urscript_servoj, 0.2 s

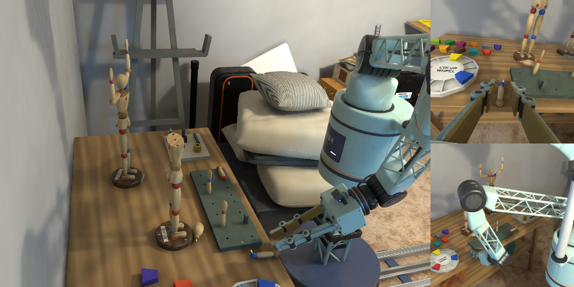R joints -64 69 137 60 -71 26, 520 376 73, 86 -10 -50, -12 -99 0, 34. Torso joints 229. Camera 1000 1130 889, -27 -82 -50, -96 28 7
servoj([-1.1190, 1.2112, 2.3880, 1.0450, -1.2412, 0.4612])
rq_move(205)
set_torso([0.229])

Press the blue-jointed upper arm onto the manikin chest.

servoj([-1.1056, 1.2240, 2.3748, 1.0333, -1.2447, 0.4583])
